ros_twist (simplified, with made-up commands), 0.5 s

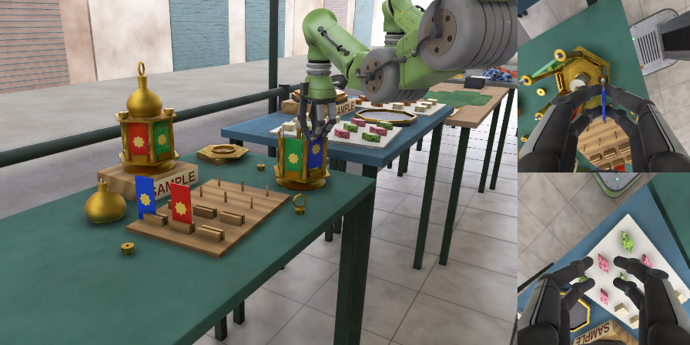R 392 -461 202, 0 0 -100, 61 79 0, 28, tips 19 -22 146, 18 22 146, -18 22 146, -18 -22 146. L 441 -70 147, -1 0 -100, -90 43 0, 0, tips 19 6 146, 18 -8 146, -18 -6 146, -18 7 146. Base. Camera -38 878 422, 54 -77 -34, -82 -57 0

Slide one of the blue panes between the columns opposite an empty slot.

right_twist: {linear: {x: 0.000, y: 0.000, z: 0.000}, angular: {x: 0.00, y: 0.00, z: 0.00}}
right_gripper: {position: 0.029}
right_thumb: {thumb_x: 0.000, thumb_y: 0.000, thumb_z: 0.000}
right_index: {index_x: 0.000, index_y: 0.000, index_z: 0.000}
right_middle: {middle_x: 0.000, middle_y: 0.000, middle_z: 0.000}
right_ring: {ring_x: 0.000, ring_y: 0.000, ring_z: 0.000}
left_twist: {linear: {x: 0.000, y: -0.002, z: -0.023}, angular: {x: 0.00, y: 0.00, z: 0.00}}
left_gripper: {position: 0.000}
left_thumb: {thumb_x: 0.000, thumb_y: 0.000, thumb_z: 0.000}
left_index: {index_x: 0.000, index_y: 0.000, index_z: 0.000}
left_middle: {middle_x: 0.000, middle_y: 0.000, middle_z: 0.000}
left_ring: {ring_x: 0.000, ring_y: 0.000, ring_z: 0.000}
cmd_vel: {linear: {x: 0.000, y: 0.000}, angular: {z: 0.000}}
